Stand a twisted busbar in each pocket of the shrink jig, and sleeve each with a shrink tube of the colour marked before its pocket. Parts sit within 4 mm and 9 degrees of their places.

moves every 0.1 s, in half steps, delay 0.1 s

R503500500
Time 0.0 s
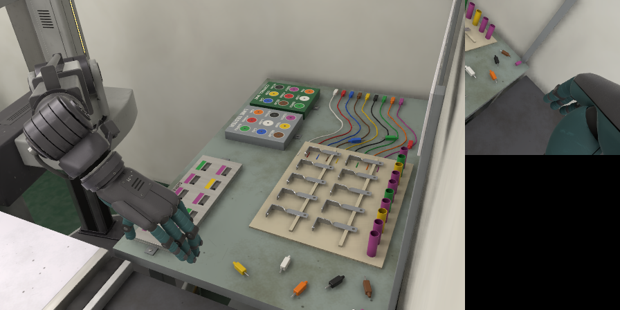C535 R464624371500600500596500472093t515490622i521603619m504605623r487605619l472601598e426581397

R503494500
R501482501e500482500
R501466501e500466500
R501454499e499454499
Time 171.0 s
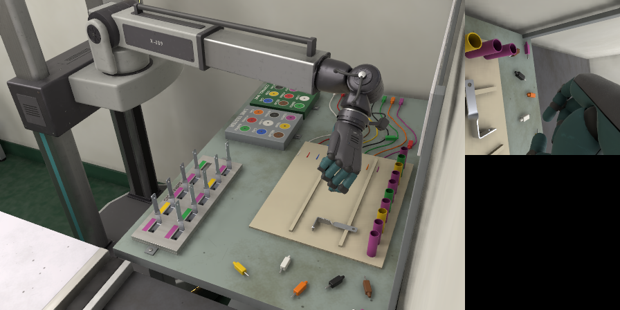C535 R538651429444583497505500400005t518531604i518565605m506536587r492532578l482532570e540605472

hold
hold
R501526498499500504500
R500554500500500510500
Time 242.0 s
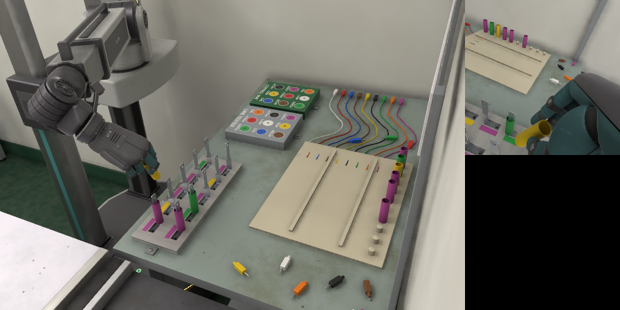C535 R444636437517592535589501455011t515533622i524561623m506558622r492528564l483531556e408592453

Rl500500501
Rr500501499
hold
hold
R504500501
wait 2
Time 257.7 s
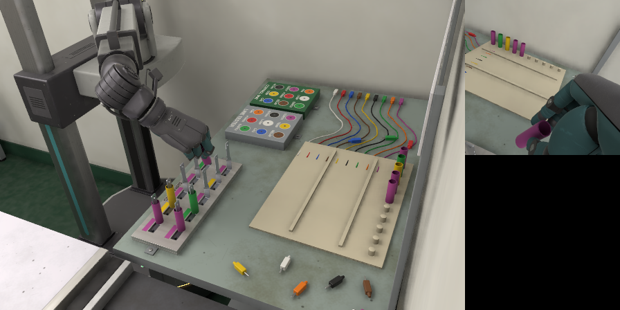C535 R472636449517592535590500455011t515533622i523561622m506558623r492528565l483531556e431593465

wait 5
R503500500
hold
hold
B497500500
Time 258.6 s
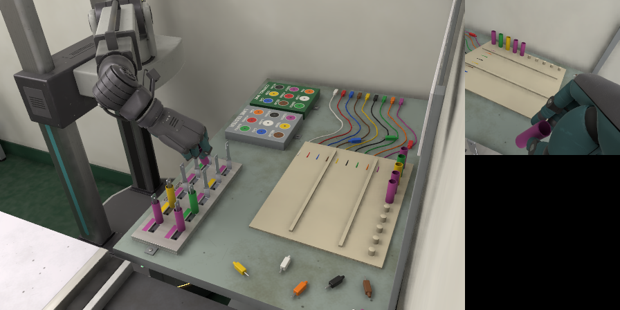C535 R471636449517592536589500455011t515533622i523561622m506558623r492528565l483531556e431593465

B491500500
B488500500
B492501500
hold
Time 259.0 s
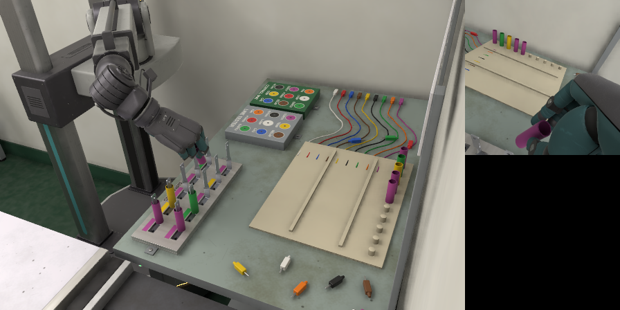C535 R468636451517592535589500455011t515533622i523561622m506558623r492528565l483531556e428593467

hold
R504502498
hold
Rt500512496m500496498r500501498
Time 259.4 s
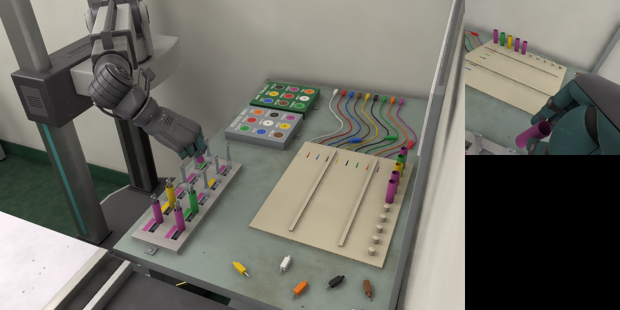C535 R468636451517592536589500455011t515533622i523561622m506558623r492528565l483531556e428593467

hold
hold
R503508500
R500518500503500500500
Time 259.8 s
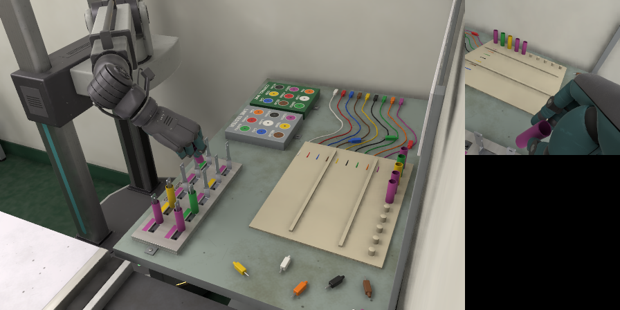C535 R468636451517592536589500455011t514533622i523561622m506558623r492529564l483531556e428593467

R500522500504500498500
R501520498504500498500
R501514498
hold
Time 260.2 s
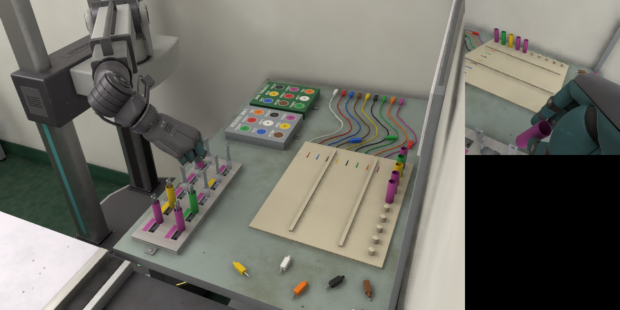C535 R468641451518591538590501455011t514533622i523561622m506558623r492529564l483531556e427597465

R503504500
hold
hold
hold
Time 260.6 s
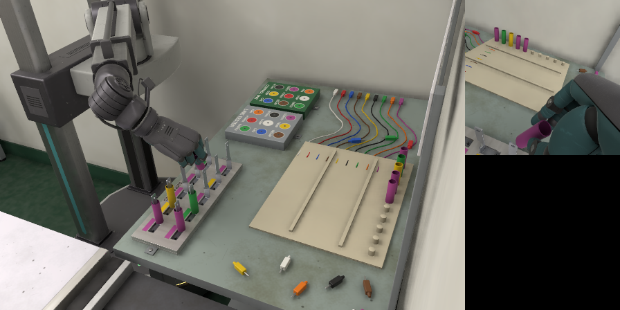C535 R468641451518591538590501455011t514533622i523561622m506558623r492529564l483531556e427598465

R502508504501500498500
R504516508
R504518505
R505514504
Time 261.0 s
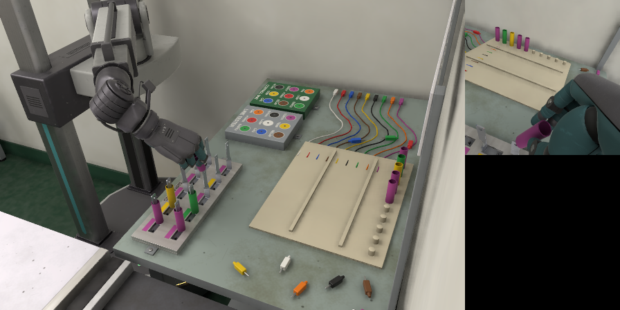C535 R468644452519590538590500455011t514533622i523561622m506558623r492529564l483531556e427600466

R505508506
R506504509
R507502510499500502500
R509500512495500504500
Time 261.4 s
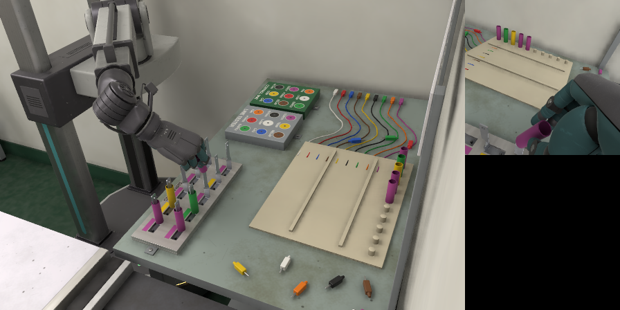C535 R469645454519591538590500455011t514533622i523561622m506558623r492529564l483531556e428601468

R509498514484500508500
R511498516473500512500
R511500516469500514500
R509502514472500514500
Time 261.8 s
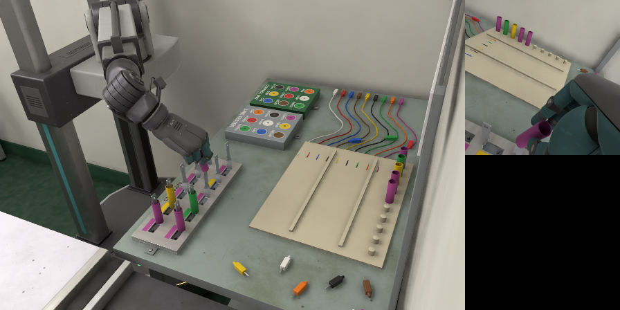C535 R471645457510598519589500455011t514533622i523561622m506558623r492529564l483531556e432598478

R504502508481500508500
hold
hold
hold
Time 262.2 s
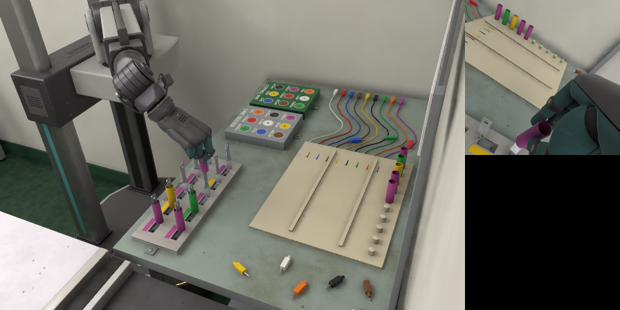C535 R471646457508599514590499455011t514533622i523561622m506558623r492529564l483531556e433597483

R503510502495500504500
R506520505487500508500
R505530506487500508500
R505540504488500506500t502511496i499494498
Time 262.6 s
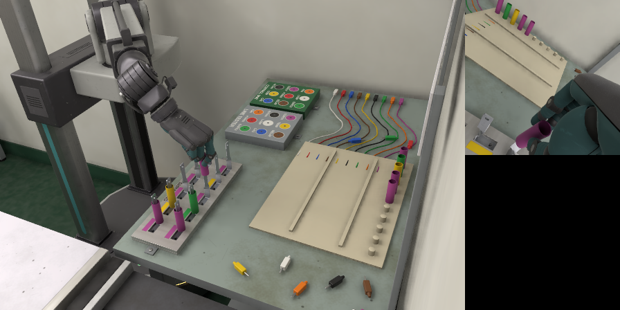C535 R471651458503600506590500455011t514533622i523561622m506558623r492529564l483531556e435600487

R503546500
R500548500496500502500
R500546500
R503542500
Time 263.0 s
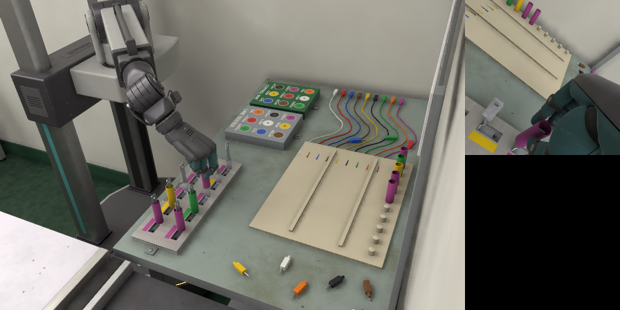C535 R471661458502600503590499455011t515534621i523561622m506558623r492529564l483531556e435608489

R503532500
R501518498
R501508498
hold
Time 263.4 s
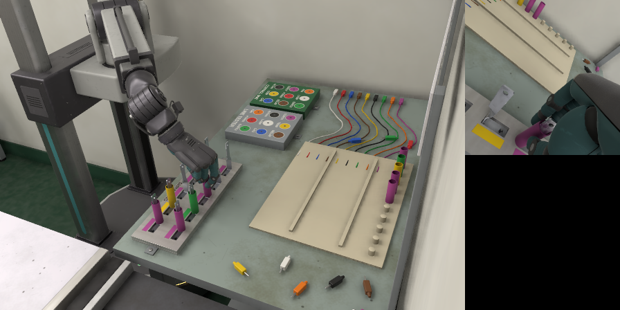C535 R471665458502600503590499455011t516534621i523561622m506558623r492529564l483531556e435612488

hold
Rt500508497i499495499m500496498
R503502500t500503500i500498500m500499500r500500499
Rt500499500i500501500m500501500r500500501
R500498500r499500500
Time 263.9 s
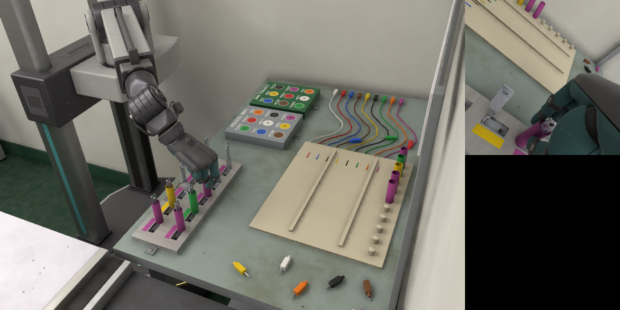C535 R471665458502600503590499455013t516533622i524561623m506559623r493529564l483531556e435612488

R500492500i500501500m500501500r500500499
R503486500t500499500i500501500m500501500r500500499
R503464500t500497500i500503500m500503500
R506444499t500493500i500508500m500510500r500500503l500500503
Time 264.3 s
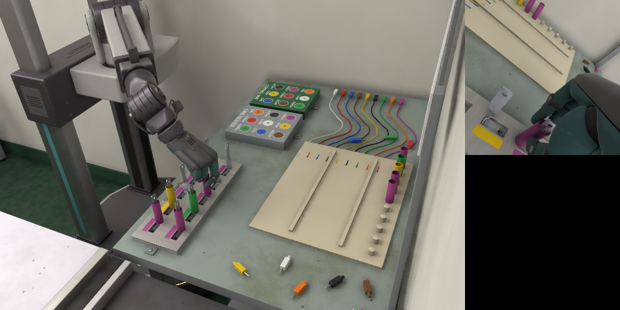C535 R471661458502600503590499455016t515531622i524564623m506561623r493529564l483531557e435608489

R525438496t500493500i500509500m500510500r500499505l500500505
R550448493i500506500r499501509l499501510
R579468492i500502500m501503500l500500506
R598486489i500499500
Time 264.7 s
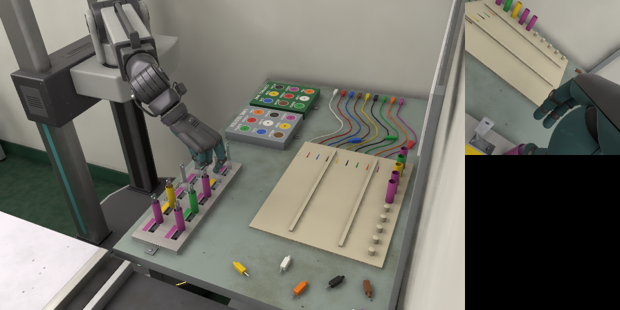C535 R479650457502600503590500455032t515525622i524572623m506570623r492529572l482531564e444599487

R607496488r500501503l500500504
R610500488497502500500r500501503
R610500488
R610498488r499501502l500501502
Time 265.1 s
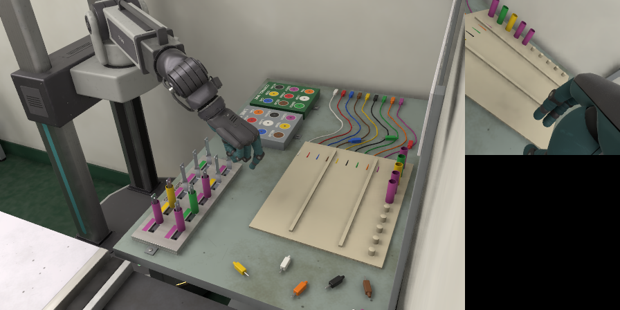C535 R502649455501600502589500455032t515524622i524571623m507571623r492530577l482531568e464599483

R610498488l500501502
R610500488498500499500
R610500488
R610500488497502500500l500501501
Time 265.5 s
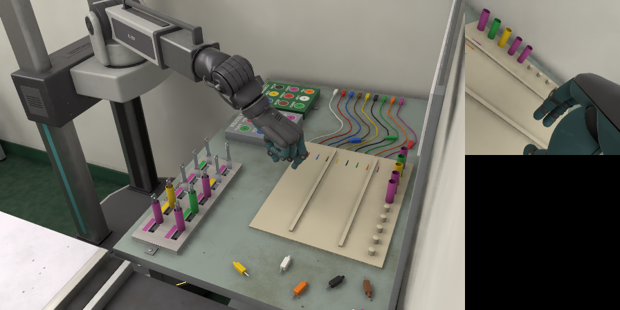C535 R526649452501600502589500455032t515524622i524571623m507571623r491531578l482532570e486598479

R610502488
R610504488
R610508488
R608512486
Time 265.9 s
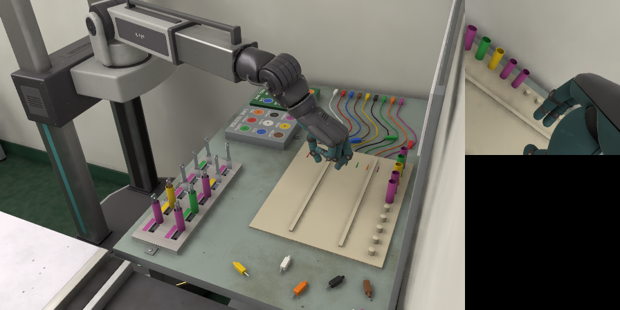C535 R553649450500600501589501454032t515524622i524571623m507571623r491531579l482532570e508599476

R605514487498500499500
R601514489
R584514491
R566512492
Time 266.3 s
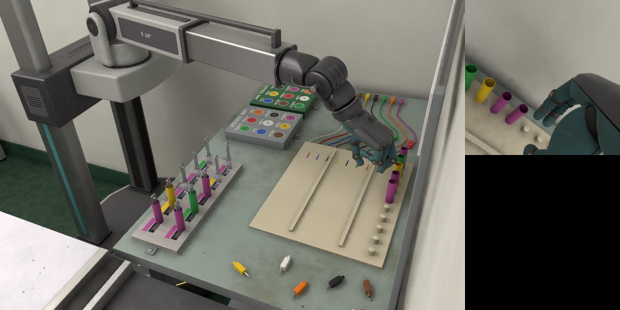C535 R572652448500600501589501454032t515524622i524571623m507571623r491531579l482532570e528601472

R544508495498500499500
R524504495
R510502497
hold
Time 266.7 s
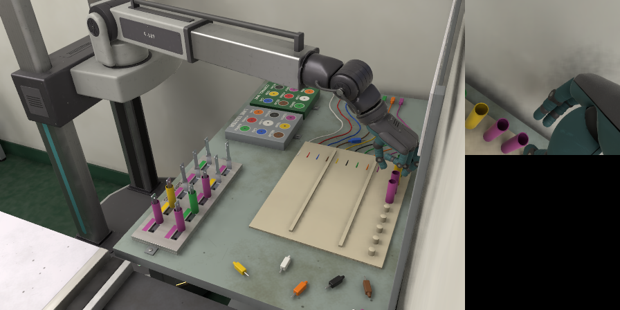C535 R581654447500600500589500454032t515524622i524571623m507571623r491531579l482532570e535602471

hold
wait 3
R498498499
hold
hold
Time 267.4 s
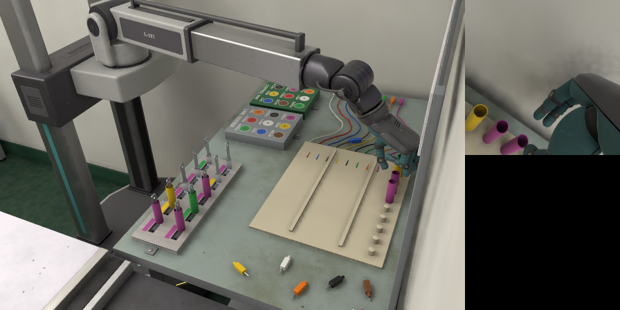C535 R580653447500600500589500454032t515524622i524571623m507571623r491531579l482532570e534602471

hold
R500520500
R501542498
R501550498
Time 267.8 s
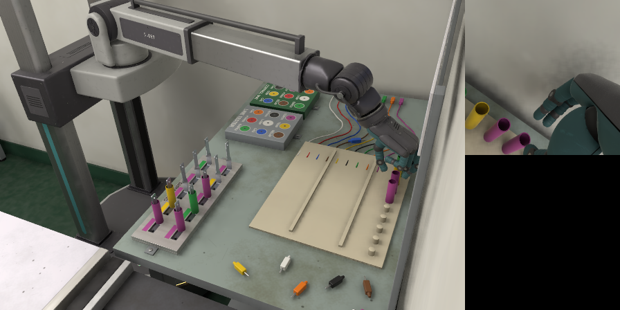C535 R581658447500600500589500454032t515524622i524571623m507571623r491531579l482532570e535606471

R498550499
R498540499
R500528500
R500516500
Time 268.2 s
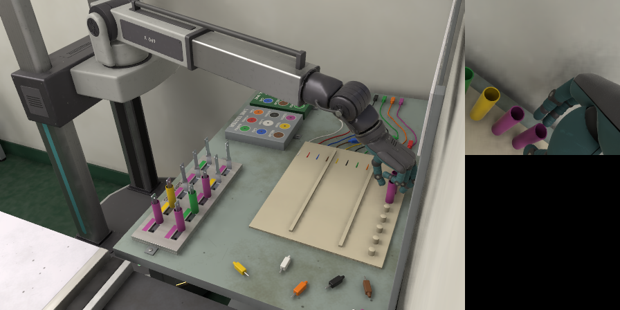C535 R580667446500600500589500454032t515524622i524571623m507571623r491531579l482532570e534614471

hold
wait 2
Rt500503500i500499500m500496500
Rt500504500i500497500m500495500
Rt500504500m500495500
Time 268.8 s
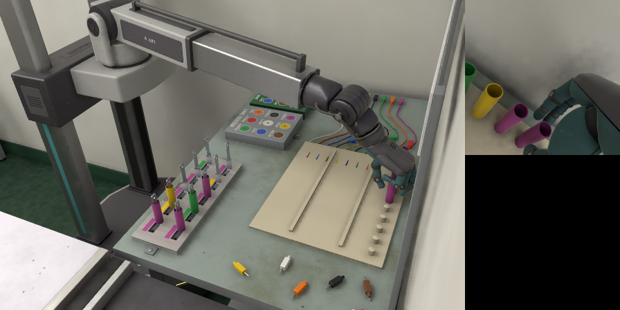C535 R580667446500600500589500454029t515525622i524570623m507569623r491531579l482532570e534615471

Rt500504500i500498500m500495500
Rt500503500i500498500m500495500
Rt499503500i500498500m500495500
Rt499503500i500497500m500495500
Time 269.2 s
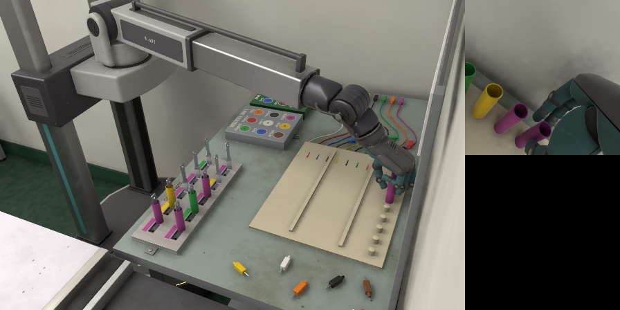C535 R580667446500600500589500454020t516530622i524567623m507563623r491531579l482532570e534615471

Rt500504500m500495500
Rt500504500i500497500m500494500
Rt500499500i500497500m500500499
Ri500497500
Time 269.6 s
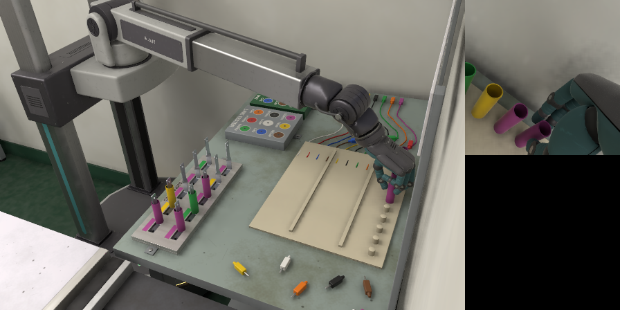C535 R580667446500600500589500454014t515532622i524564623m507559624r491531579l482532570e534614471

Ri500497500
Ri500497500
Ri500496499
Rt500503499i500499500
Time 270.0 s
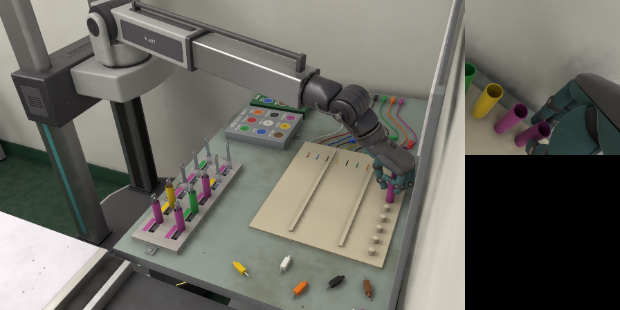C535 R580667446500600500589500454015t515530622i524561622m507560622r491531579l482532570e534615471

Rt501508498i500498500m500498499r501500498l501500499
Rt501513496i499496499m499495498r501499496l502499496
Ri499494498
R500492500i498492498m499495498r500499496l502499496
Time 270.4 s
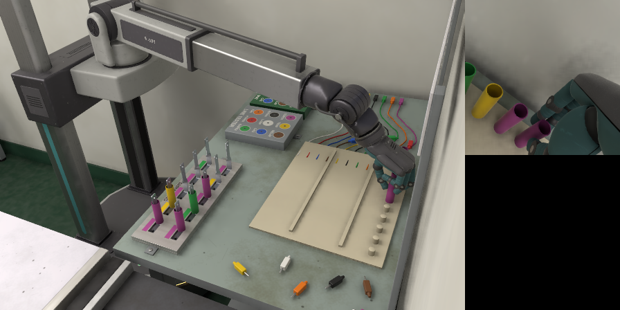C535 R580667446500600500589500454011t515533621i524561623m506558622r492531576l483532568e534615471

R500478500t501506498i499494498m500498499r500499496l501499496
R496460502i499494499r500499496l501499496
R488444506r500499496l501499496
R472436511t502507498i499495499r500499496
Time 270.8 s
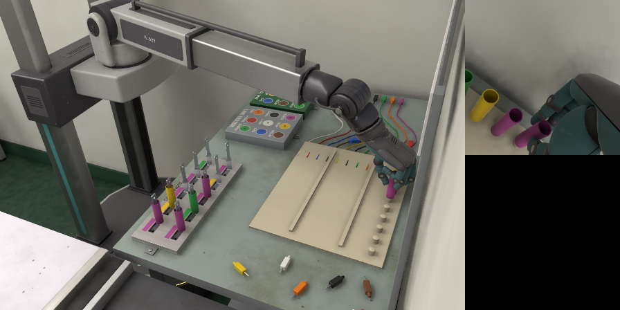C535 R580661447500600500589500454012t514533621i524561622m506558622r492530572l484530562e533607472

R456430515r500499496l500500498
R441436515504500498500t502508498r500499496
R426450512507500498500t502509497i499494498m500497499r500499496l500501499
R414462505510500497500t502511497r500500496l500501498
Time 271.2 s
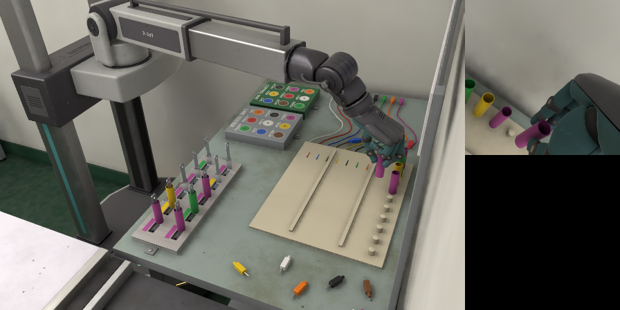C535 R569647450502600502589499454012t515532621i524560622m506558622r492528568l484530559e521596475

R404474500511500496500i499493498
R400480500511498496500m500497499r500500497
R398480498511498496500i498492498r500500497
R398480498512500497500m500496499
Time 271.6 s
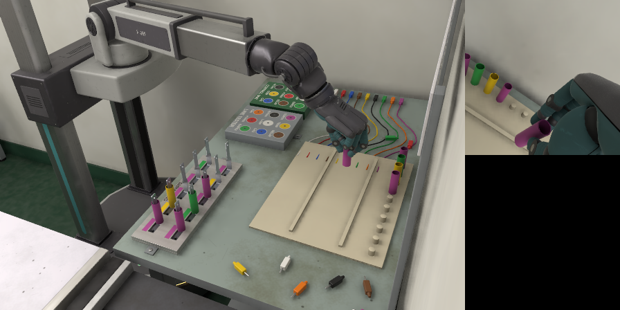C535 R548641451505599509589499455011t515533621i524561622m506558622r492528565l483531557e499592473

R398482498512500497500
R398484498512500497500
R398488498514500495500
R398492498512498494500
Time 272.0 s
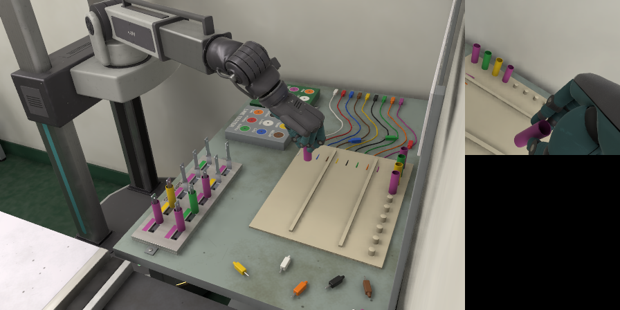C535 R525637451509598517589500454011t515533622i523561622m506557622r492528564l483531557e477590471

R398498498511498496500
R398502498512500497500
R397502497512500497500
R398502496512498497500
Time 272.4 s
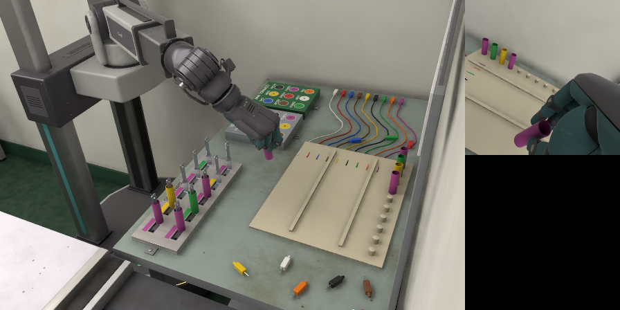C535 R503636451513596525589500455011t515533622i523561622m506557622r492528564l483531557e456591469

R402502496511498496500
R411502498510500497500
R426502499510500497500
R447502497
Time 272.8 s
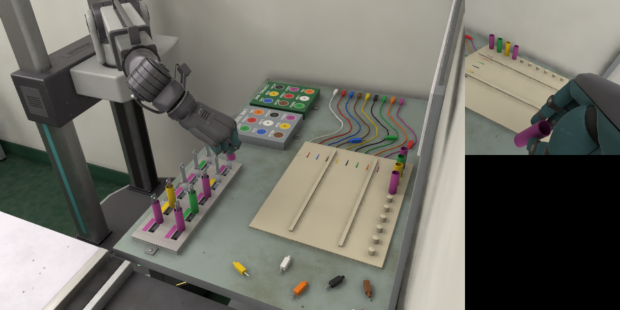C535 R482636451516593532589500455011t515533622i523561622m506557622r492528564l483531557e438592467

R470502497504500501500
R486502499t501506498i499494499m500499499
Rr499501498
Rm500498499
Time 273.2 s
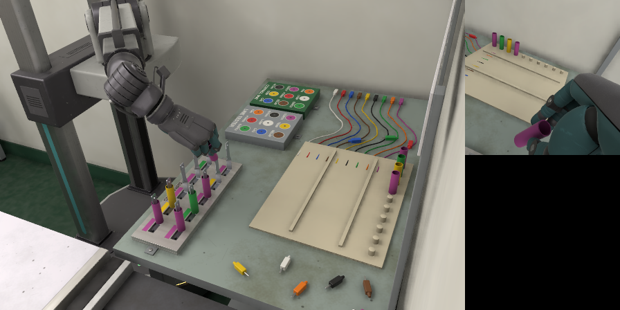C535 R476636451517592535589501455012t515533622i523561623m506558622r492528564l483531557e434592467

R501500498t501507498
hold
B496499500
B483497500
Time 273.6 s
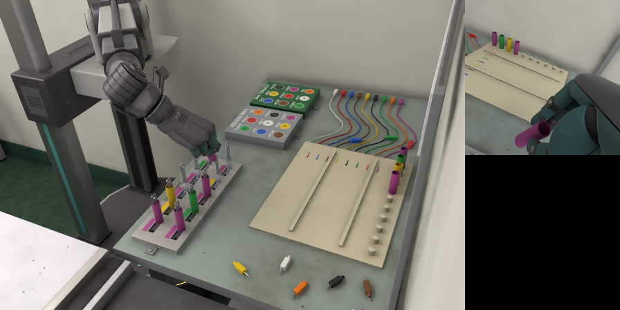C535 R475636451517592535589501455012t514532622i523560622m506557622r492529564l483531557e434592467

B468494500
B458492500
B456492501
B463493501
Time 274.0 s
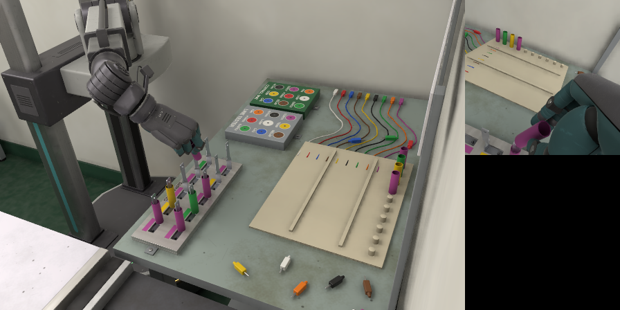C535 R461636455517592535589501455012t514532622i523560622m506557622r492529564l483531557e418592471

B478496500
hold
hold
hold
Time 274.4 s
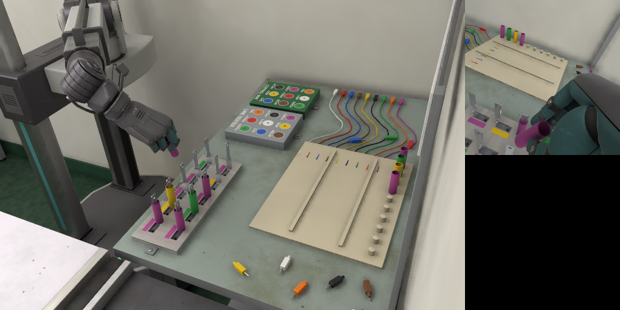C535 R455636457516592535589501455012t514532622i523560622m506557622r492529564l483531557e413592473

hold
hold
hold
hold
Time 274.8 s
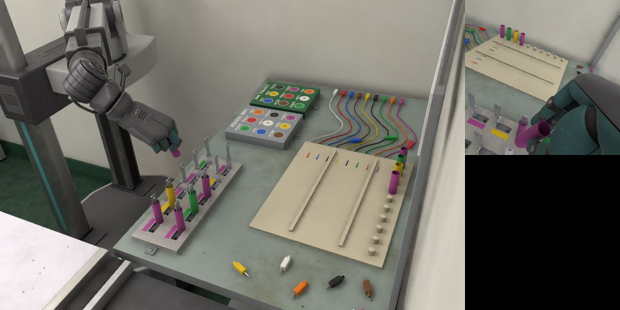C535 R454636457517592535589501455012t514532622i523560622m506557622r492529564l483531557e412592473

R503510500
R501518498503500500500
R501520498
R503520500501500498500
